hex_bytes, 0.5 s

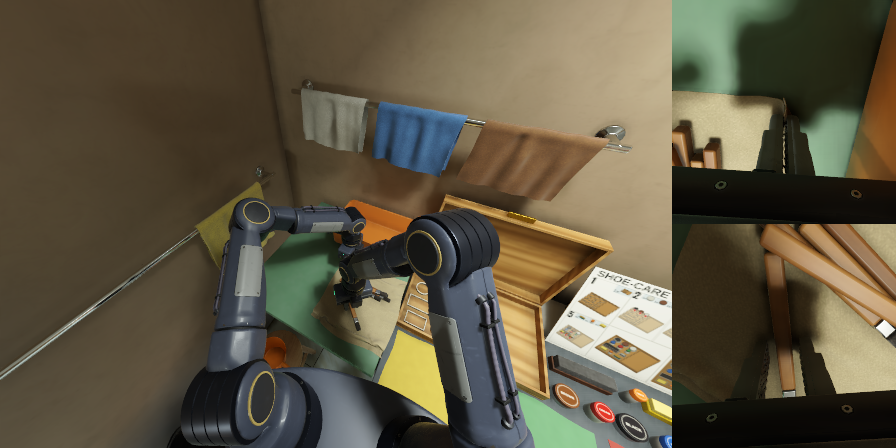R 50 721 335, 0 100 0, 97 0 25, 26. L 53 723 515, 0 100 0, 50 0 86, 2. Base. Head 15 45. Camera 737, 0 71 70, 100 0 0

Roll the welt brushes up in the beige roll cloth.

8007FB8077F88137FCC9D800800800800800800F95800800800800800
